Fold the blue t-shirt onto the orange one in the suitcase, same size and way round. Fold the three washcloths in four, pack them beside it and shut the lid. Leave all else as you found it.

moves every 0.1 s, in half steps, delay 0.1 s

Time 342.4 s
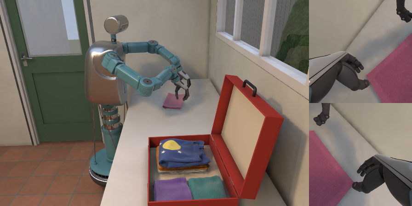C522 R539666677486599499599514504035t515522624i521572625m504572625e480623615 L550667737486599504406486530038t515479624i521427626m504427625e491595799

R487476503503466492500t500499500i500501500m500501500 L496476501496528493500e491486526
R483476504503466492500t500498500i500501500m500501500 L494478502496530493500t500501500i500499500m500499500e493486522
R478478505502466493500t500499500 L494478502495530494500e491492523
R474482506502468493500 L491482502496528495500e490498525
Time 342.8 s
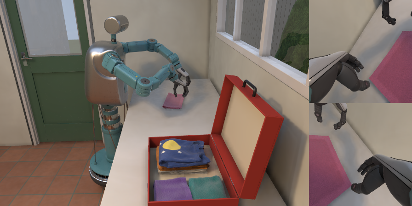C522 R537661678493600499596508528041t515519624i521575625m504575626e477621610 L549662737493600503414492550042t515481624i521425626m504425625e489592804

R470486508503468495500t500499500i500501500 L490486503496526495500t500501500
R468490509503470495500 L488490505496526495500
R468492509503474495500 L490490503496524495500
R470496508502476496500 L490494503496520495500
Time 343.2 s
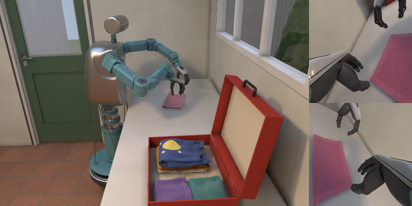C522 R530658680498600499587502549043t515518624i521576625m504576626e473620605 L547659737498600501425497566043t515482624i521424626m504424625e487593809

R474498506502480496500 L490498503496518495500
R484500503502488499500 L494500502
hold
hold
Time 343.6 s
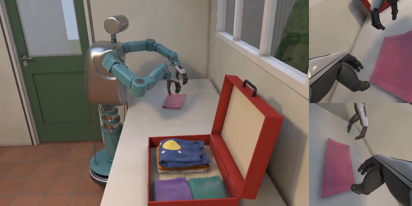C522 R526658681500600500581500559043t515518624i521576625m504576626e471619603 L545658738500600500432500573043t515482624i521424626m504424625e486594811

R500500500500500500500
hold
R496500501500498500500 L499500498500504500500
R493500501500492500500 L499500496500510500500
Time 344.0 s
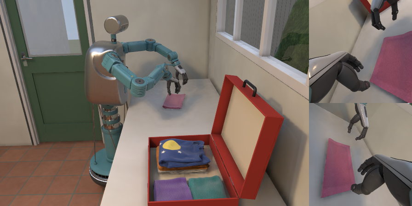C522 R526658681500600500581500559043t515518624i521576625m504576626e471619603 L545658738500600500432500573043t515482624i521424626m504424625e486594811

R488500502500488500500 L501502492500516500500
R487500503500486500500 L500502487500518500500
R487502506500484500500 L498504486500520500500
R487504509500484500500 L497502484500522500500
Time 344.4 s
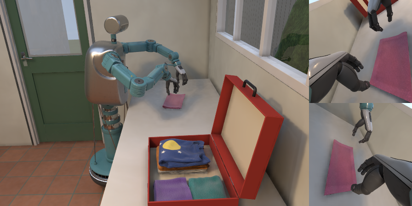C522 R523658682500600500575500566043t515518624i521576625m504576626e471619602 L545658736500600500441500580043t515482624i521424626m504424625e486595810

R486506512500482500500 L497504484500524500500
R487506516500480500500 L496506480500524500500
R486506520500480500500 L496508477500526500500
R487506522500480500500 L496508474500526500500
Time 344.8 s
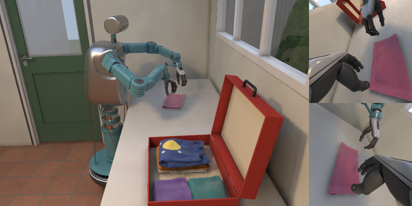C522 R520659685500600500564500577043t515518624i521576625m504576626e471619603 L544659731500600500458500591043t515482624i521424626m504424625e488599805

R490508525500478500500 L495510473500528500500e511512470
R492510528500476500500 L495512473500528500500
R492512531500478500500 L495512473502528499500
R492512531500478500500 L492512470500528500500
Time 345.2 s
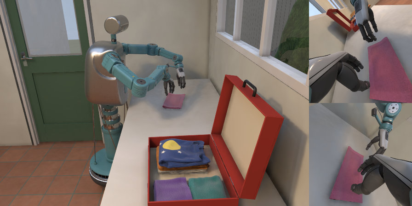C522 R518661691500600500551500586043t515518624i521576625m504576626e474621606 L543662725500600500477500597043t515482624i521424626m504424625e490603799

R495514534500478500500e519504523 L491512465500528500500
R498516538501478502500 L490516464500528497500
R501522547500480500500 L490520461500528494500
R500528555500480500500 L488524458499526496500
